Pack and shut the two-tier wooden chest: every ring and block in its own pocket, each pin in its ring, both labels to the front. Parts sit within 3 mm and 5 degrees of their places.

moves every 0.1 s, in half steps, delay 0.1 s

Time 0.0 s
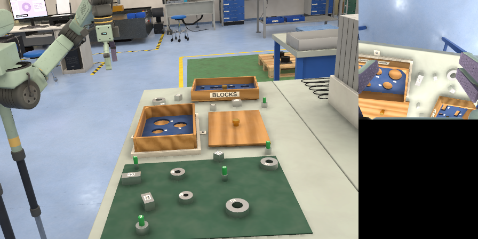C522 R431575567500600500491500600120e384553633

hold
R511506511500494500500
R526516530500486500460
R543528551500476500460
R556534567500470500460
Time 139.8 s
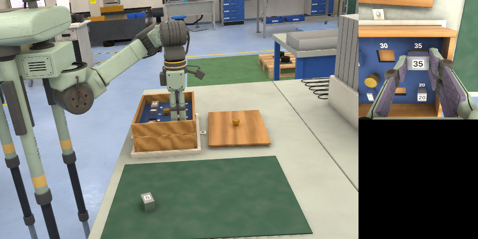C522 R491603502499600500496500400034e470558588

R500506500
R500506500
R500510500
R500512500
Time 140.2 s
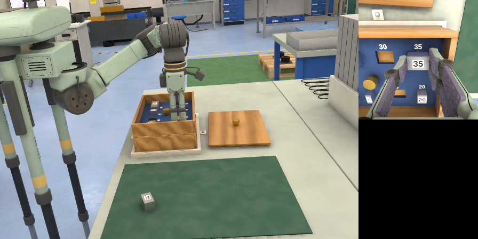C522 R491605502499600500496500400034e470559588

R500508500
hold
hold
R500500500500500500510
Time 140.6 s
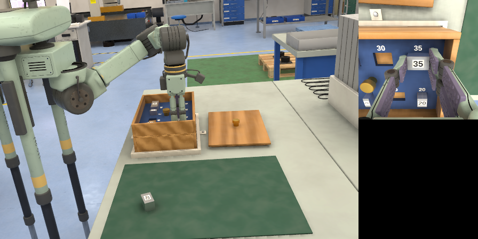C522 R491606502499600500496500400034e470559589

R500500500500500500507
hold
hold
hold
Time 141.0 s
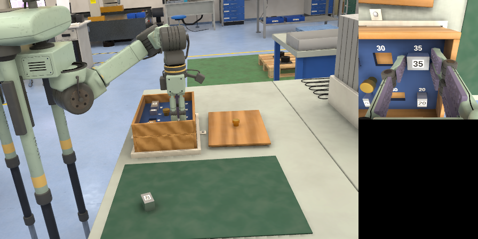C522 R491606502499600500496500400042e470559589

hold
R500472500
R499444496
R494424479500496500500
R488426458500494500512
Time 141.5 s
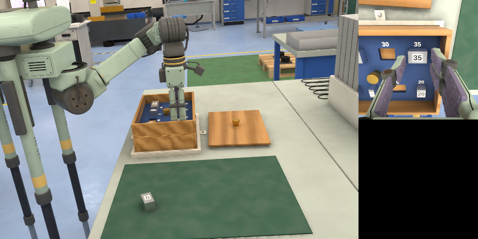C522 R491599501500600500496500400042e469557588

R480452431500492500500e525478432
R476490411502488500500e543504418
R474518401500486500500e540506415
R475530403500488500500e537514417
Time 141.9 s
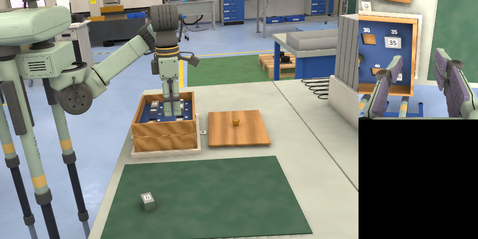C522 R486591485500600501504501400054e474552574

R473534403500488498500e536522413
R473536403500488498500e528516413
R473534403498488500500
R473532403498486500500
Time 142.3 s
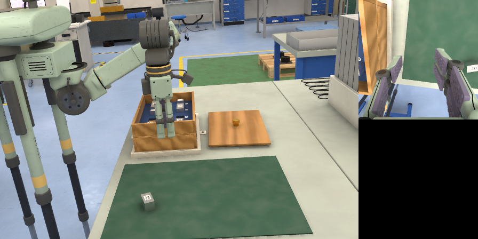C522 R481598465500600501513501401054e481555555

R475534403498486500500e507508411
R475534403498488498500e512534406
R475534407498488498500e508538407
R473534407498488500500
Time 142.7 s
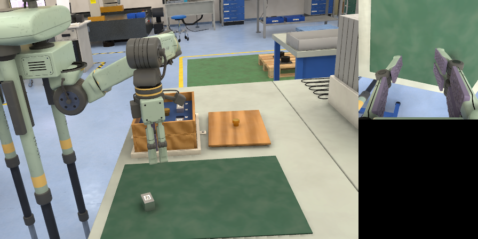C522 R475605444500600501522501403054e483557535

R474532411498488500500
R481530422500490498500
R488528447500494498500
R493526473
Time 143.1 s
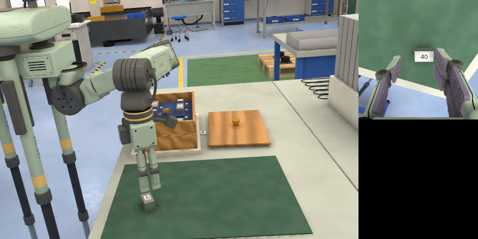C522 R470612427500600501530501405054e480561517

R500516492
R502506500498500500500
hold
hold
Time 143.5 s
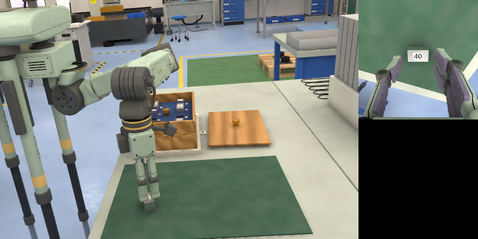C522 R470615425500600500531500405054e480563514

R500518500
R500536502
R501538504500498500500
R501528504500498500477
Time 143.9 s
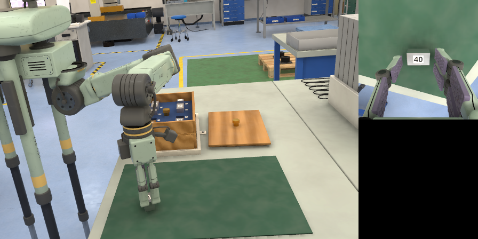C522 R470619425500600500531500405054e481565514

R500514500
R500506500
R500502500
hold
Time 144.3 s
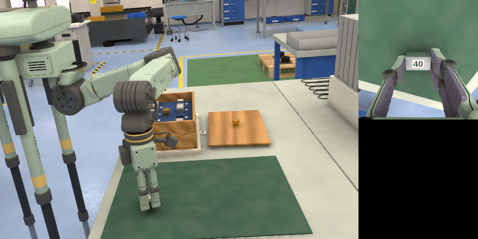C522 R470622425500600500531500405040e482566515

hold
R500470502
R501438506
R500412518500502500500
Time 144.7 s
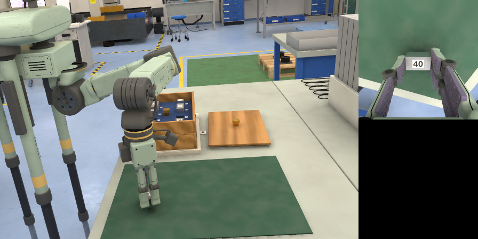C522 R470618425500600500531500405039e481565515

R500406539500506500500
R499418567500508500500e501466559
R499440590500510500500e508478580
R499462600500512500500e510486592
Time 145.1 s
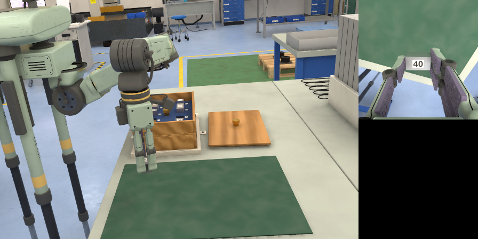C522 R470601436500600500527499404039e480557522

R499474608502512500500e509494598
R497480611502512500500
R498482613502512502500
R499482610502512502500
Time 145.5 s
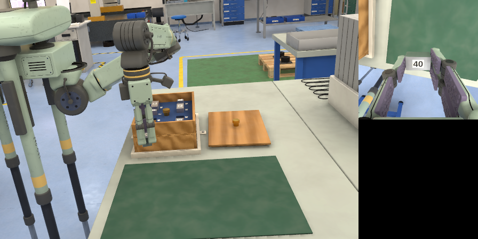C522 R469595459501600499518499402039e482555543

R499482610502514502500
R499482610502514500500e488520596
R499480610502512500500e484526595
R499480608502512502500e467508598
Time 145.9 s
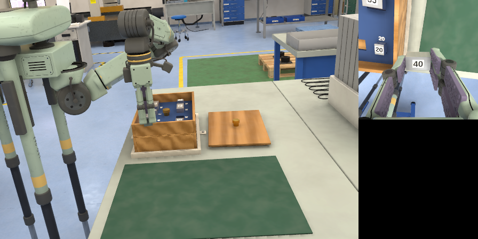C522 R469591482502600499509499400039e480558565

R498484613502512502500e452500605
R497496611502512500500e442500607
R500514602502512500500e435504603
R499544578502510502500e436506588
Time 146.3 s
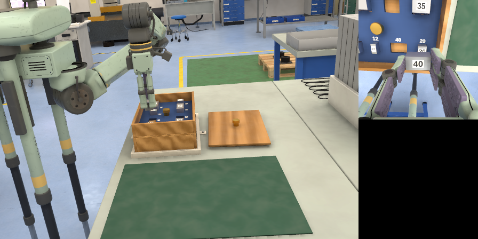C522 R469589506502600500500500400039e470559588

R500568553500506502500e454520564
R501562524
R500544508500502500500
R498520502
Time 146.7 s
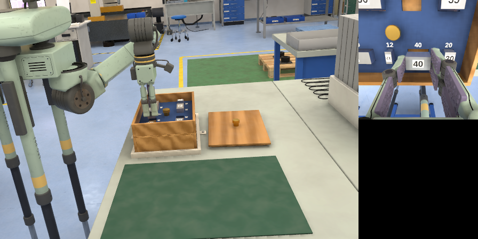C522 R469602515501600500496500400039e461563602

R500504500
hold
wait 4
R500500500498500502500
R500504500495500503500
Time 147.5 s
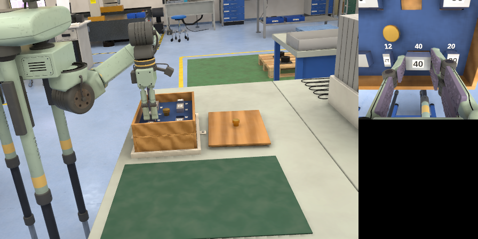C522 R469603515501600500496500400039e461564602

R500506500
R500506500
R500508500
R500512500
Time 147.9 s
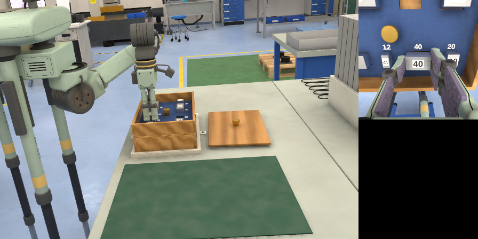C522 R469604515500600498496498400039e461566604

hold
R500502500
hold
hold
R500500500500500500510
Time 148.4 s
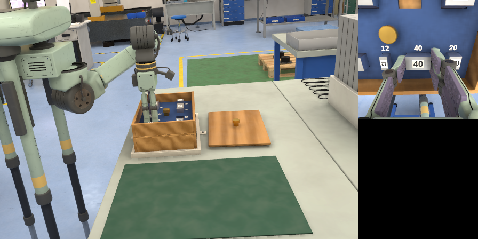C522 R469606515500600498496498400039e461567604

R500500500500500500507
hold
hold
hold
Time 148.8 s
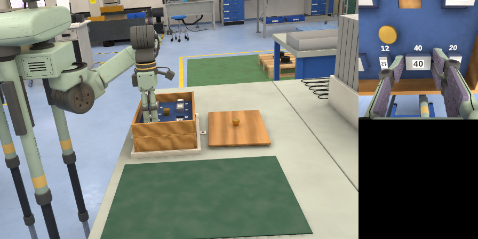C522 R469606515500600498496498400047e461567604

hold
R501472504
R503444514500502500497
R508430539500506500500e457460521
R513436565500508500500e438468539
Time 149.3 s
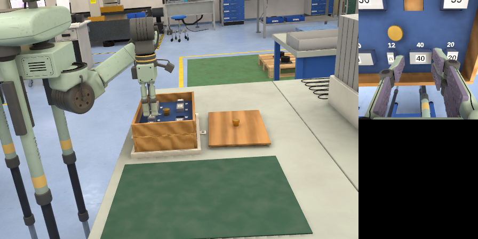C522 R469598517500600498495498400044e460565604

R517460586500512500500e425486552
R521486598502514500500e416500558
R523502604502514500500e401494556
R523506606502514500500e401496548
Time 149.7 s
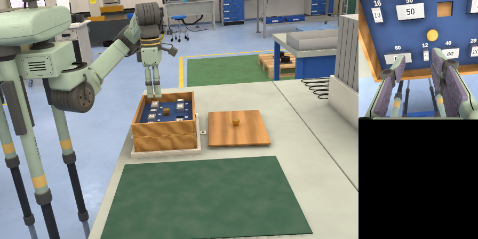C522 R473591536500600498486498401043e444561614

R523508606502514500500e408500539
R522508602502516500500e416500529
R522508602502516500500e423498523
R523508604502514500500e426494517
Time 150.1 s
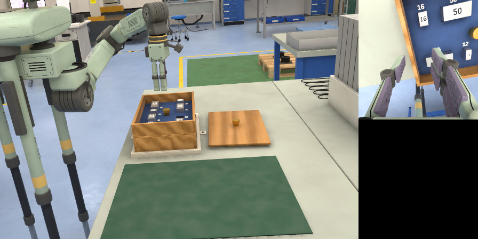C522 R478593558500600498475498403044e424561623

R523510606502514500500e439500512
R523508604502514500500e446496507
R523508604502516500500e458502506
R522508602502516498500e473514507
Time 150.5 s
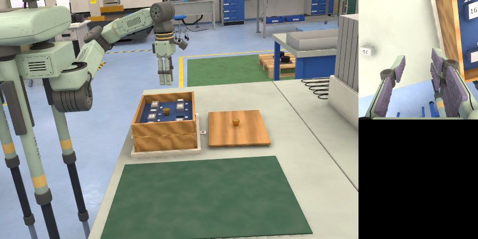C522 R483595581499600498465498406044e411561626

R525510605502514498500e472502503
R522512602504514499500e480500502
R521526596504514499500e489516506
R521546586502512500500e491516506
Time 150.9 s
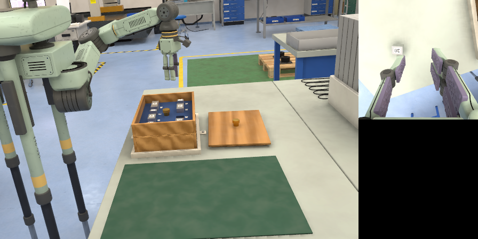C522 R487597603500600499455499411044e405562627

R516566562502508500500e486508503
R510574539502506500500e489518506
R505562515
R503542504
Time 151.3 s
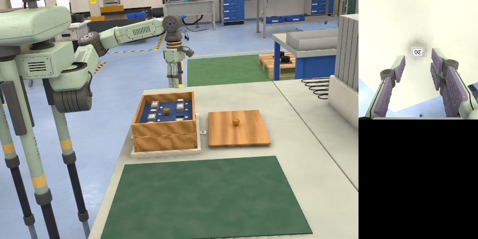C522 R490611615499600499450499413044e403566629

R502522500
hold
hold
hold
R500518498
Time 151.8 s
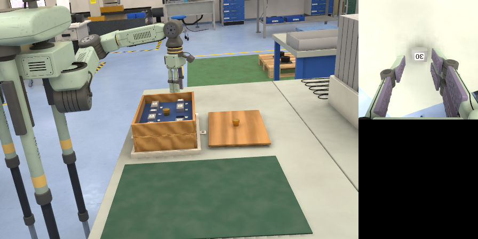C522 R490615615500600500450500413044e402569630

R498536498
R498540500
R498528500500500500477
R500514500
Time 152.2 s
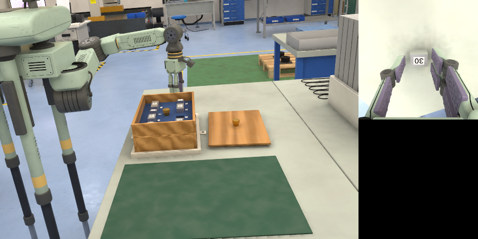C522 R490621615500600500450500413044e402572630

R500506500
hold
R500502500
hold
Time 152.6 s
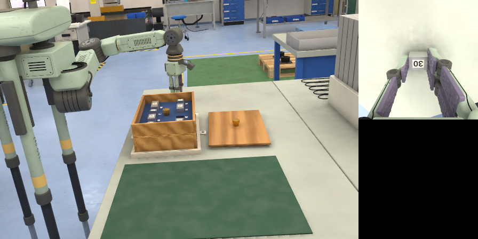C522 R490623615500600500450500413030e402573631

hold
R500470500
R500438498
R500410490500498500500
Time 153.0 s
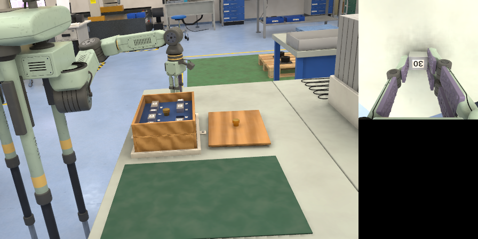C522 R490621615500600500450500413029e402572630

R500398478500496500500
R501406453500494500500
R502424428500490500500
R502452408500486500500e527468484
